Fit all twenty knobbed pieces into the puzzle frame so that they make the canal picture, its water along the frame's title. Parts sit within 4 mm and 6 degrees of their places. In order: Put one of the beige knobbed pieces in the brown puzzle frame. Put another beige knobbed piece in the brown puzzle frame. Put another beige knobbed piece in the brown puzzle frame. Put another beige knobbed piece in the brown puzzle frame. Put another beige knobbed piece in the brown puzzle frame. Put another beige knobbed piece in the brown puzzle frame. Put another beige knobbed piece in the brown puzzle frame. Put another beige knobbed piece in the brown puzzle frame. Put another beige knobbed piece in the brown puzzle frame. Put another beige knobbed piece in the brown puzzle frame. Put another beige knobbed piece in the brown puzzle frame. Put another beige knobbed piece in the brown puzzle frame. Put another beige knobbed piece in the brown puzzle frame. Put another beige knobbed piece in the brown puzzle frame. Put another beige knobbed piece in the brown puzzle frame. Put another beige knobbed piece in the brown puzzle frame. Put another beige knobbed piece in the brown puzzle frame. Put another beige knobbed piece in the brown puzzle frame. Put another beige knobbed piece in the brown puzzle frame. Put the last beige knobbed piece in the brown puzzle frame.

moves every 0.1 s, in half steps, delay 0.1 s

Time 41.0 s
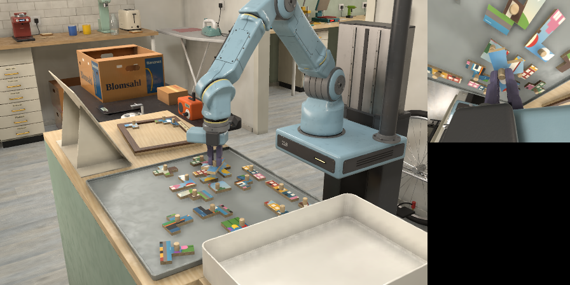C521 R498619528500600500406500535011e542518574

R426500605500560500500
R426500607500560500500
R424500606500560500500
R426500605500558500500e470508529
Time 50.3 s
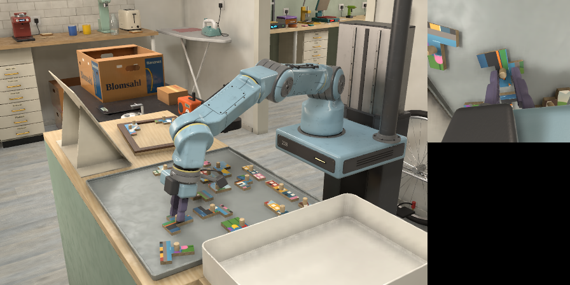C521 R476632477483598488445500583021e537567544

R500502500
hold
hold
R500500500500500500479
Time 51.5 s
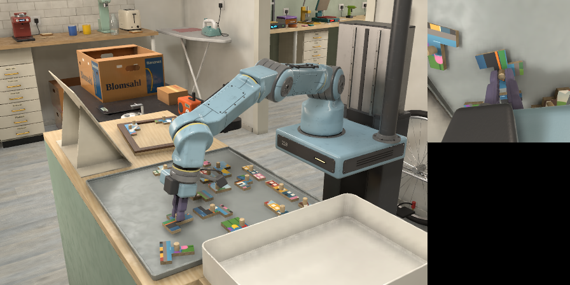C521 R476631477483598488445500583011e537567544

R495446533500490500500
R493454556500486500500
R490470575500484500500
R489484593502480500500
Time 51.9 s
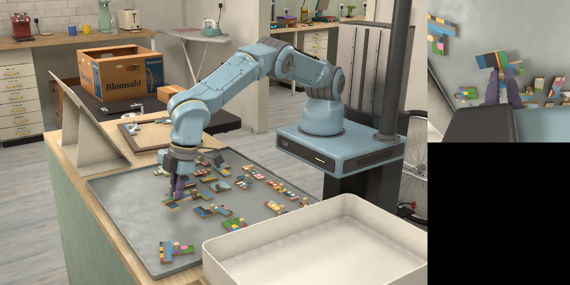C521 R475621486483598487438500579011e538553549

R487492607502476498500e494416564
R485496620500476498500
R484500626500474500500
R486500624500474500500
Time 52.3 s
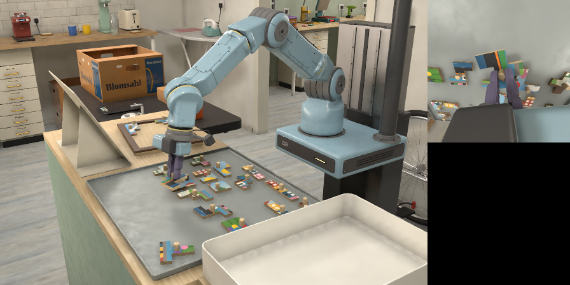C521 R472619510486598484425500567011e536535562

R487500620502474500500
R486500624502474500500
R486500626500474498500
R486500622500474498500
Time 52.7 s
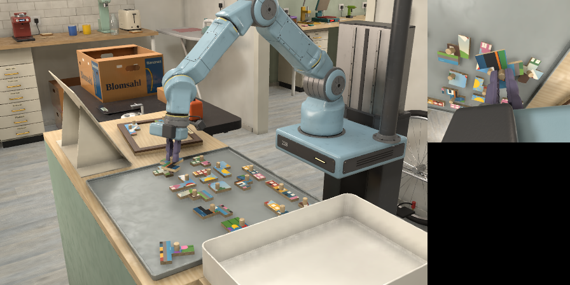C521 R469619536489598482414500551011e531523580

R484500624500474500500
R486500624500474500500
R486498624500474498500
R486500622500474498500
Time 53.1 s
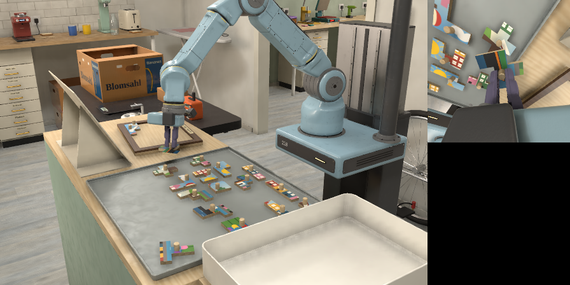C521 R466619563493598480405500532011e526518600

R486500622500474500500
R486500622500474500500
R486500624500474500500
R486500624500474498500
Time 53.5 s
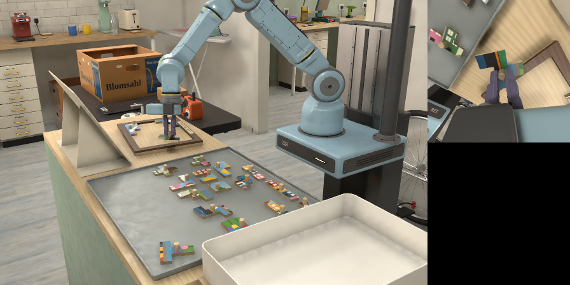C521 R463619593498598479401500511011e522516624

R486500624500476498500
R486500624500474500500
R486500622500474500500e499512567
R486502622500474500500
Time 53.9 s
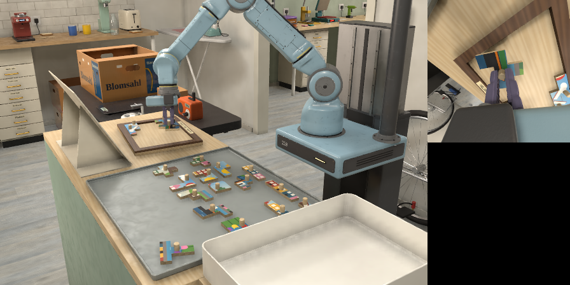C521 R460619617501598479400500494011e522518637

R487504616500474500500
R489504605500474500500
R492510584500476500500
R492518564500478500500
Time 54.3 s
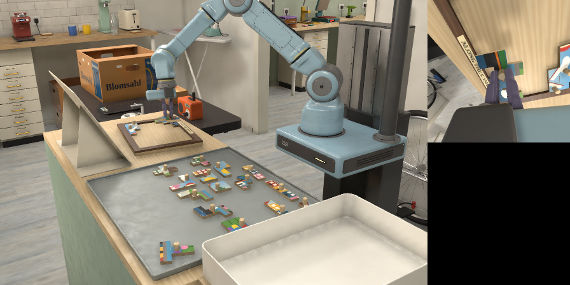C521 R458620641505598480403500474011e521522651

R495526543500482500500
R496528525500488500500
R500524510
R501518504
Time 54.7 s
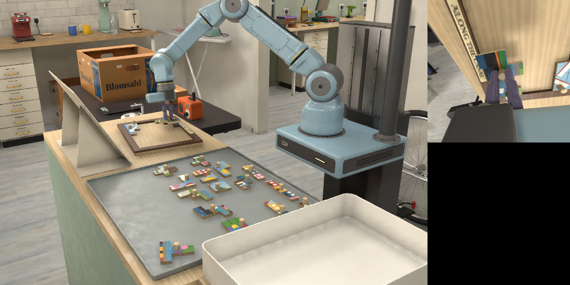C521 R457625649508598480407500463011e519528658

R500514500
hold
R500502500
R500500500
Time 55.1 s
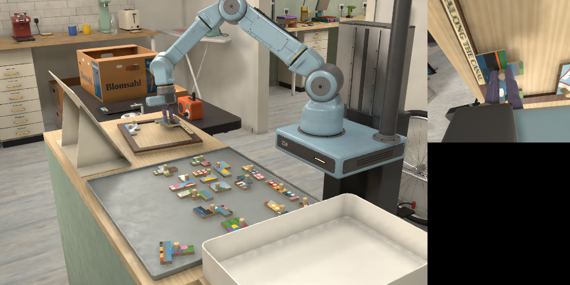C521 R457628649508598480407500463011e518529658

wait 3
R500502500
R500504502500498500500
R498506502
R498506502
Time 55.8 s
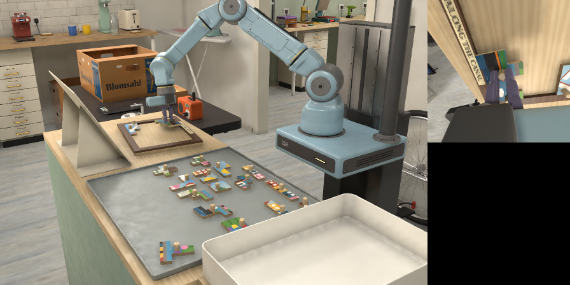C521 R457628649508598480407500463011e518530658

R500506500
R500508500
R500508500
R502508502
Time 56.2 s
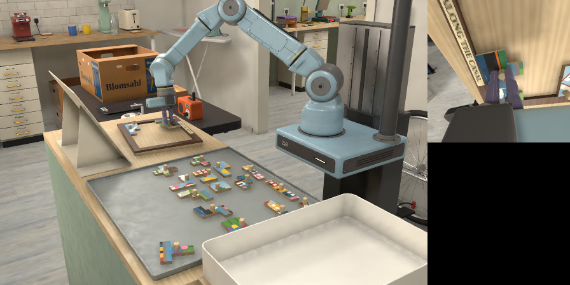C521 R456630649508598480407500463011e517531659

R505508503
R502506502
hold
hold
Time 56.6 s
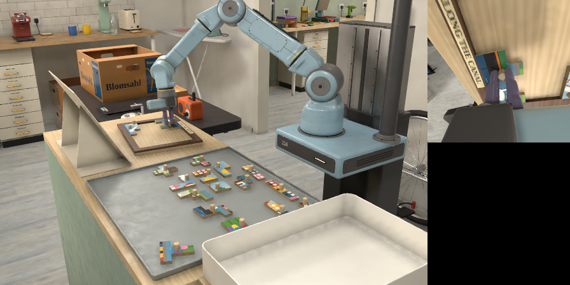C521 R457631650508598480407500463011e517531659

R500502500500500500510
hold
hold
hold
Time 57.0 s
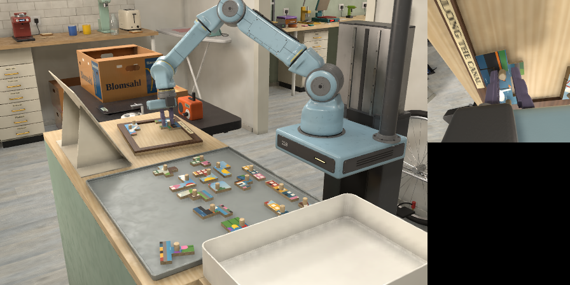C521 R457631650508598480407500463021e517531659

R500492500
R502478500
R503462495502502502500
R503450483507504503500
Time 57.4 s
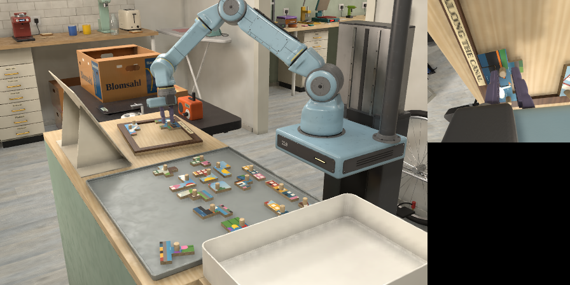C521 R457628650508598480407500463021e518530659

R507450456511510502500
R515466420511516502500
R521484395511520504500
R523494381511524504500
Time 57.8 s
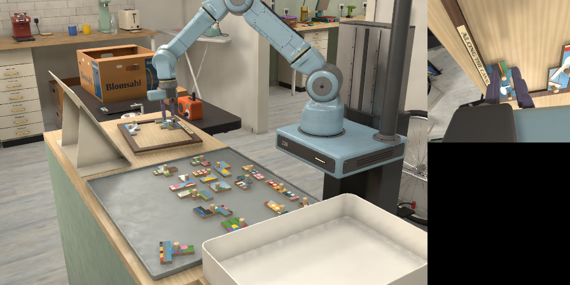C521 R460620634503599488404500474021e522519645

R524498376511524502500
R526500374512524500500
R526500376512524500500
R526500376511524502500
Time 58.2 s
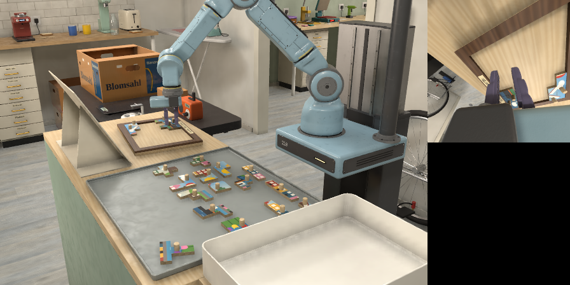C521 R466619607501600496400501492021e524515625

R526500376509524503500
R526498374506524499500
R526500374502524500500
R526500372500524500500
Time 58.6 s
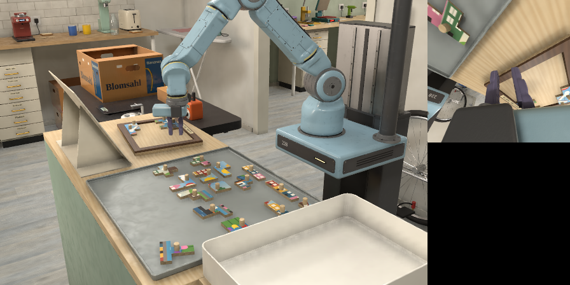C521 R470619583500600500400500508021e526515610

R526500374500524500500
R526500376500524500500
R526502374500524500500
R526500374500524500500
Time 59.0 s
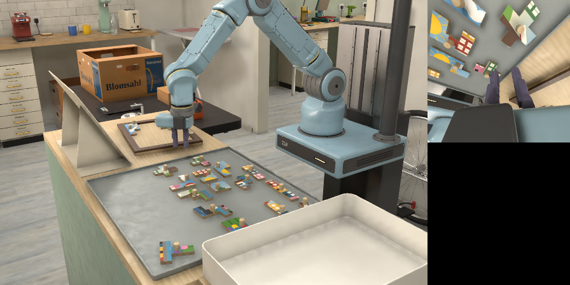C521 R477619552500600500404500528021e530519589

R526500374500524500500
R526500374500524500500
R525504380500522500500
R521508395500522502500
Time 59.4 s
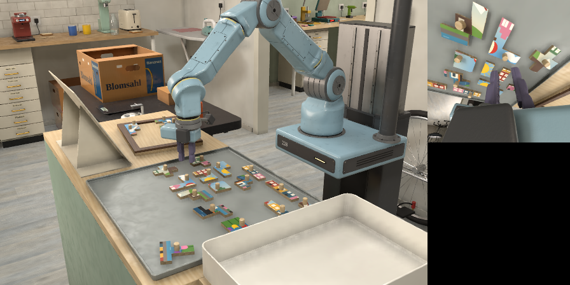C521 R482619529501600500410500543021e533524576

R520514410498524502500
R514524435498524500500
R509530456500522500500
R504530477500516500500
